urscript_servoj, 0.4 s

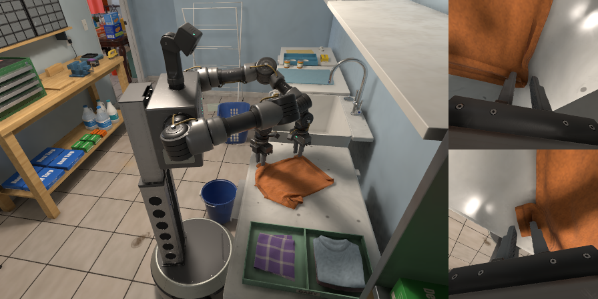R joints 100 -10 -116 103 -62 3 167, 402 37 880, 0 0 -100, 57 -82 0, 25. L joints 99 2 -127 70 -58 21 6, 605 92 880, 0 0 -100, -42 91 0, 26. Torso joints 741. Base. Camera 206 -995 1713, 1 81 -58, 100 -5 -4
servoj([1.7392, -0.1706, -2.0159, 1.7918, -1.0754, 0.0591, 2.9097]) # right
rq_move(196) # right
servoj([1.7278, 0.0303, -2.2146, 1.2209, -1.0045, 0.3583, 0.1076]) # left
rq_move(195) # left
set_torso([0.741])
set_base([0.000, 0.000, 0.0000])

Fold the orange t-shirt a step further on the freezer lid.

servoj([1.7347, -0.1715, -2.0190, 1.7880, -1.0741, 0.0562, 2.9069]) # right
servoj([1.7260, 0.0292, -2.2154, 1.2180, -1.0039, 0.3584, 0.1063]) # left
set_base([0.000, 0.000, 0.0005])
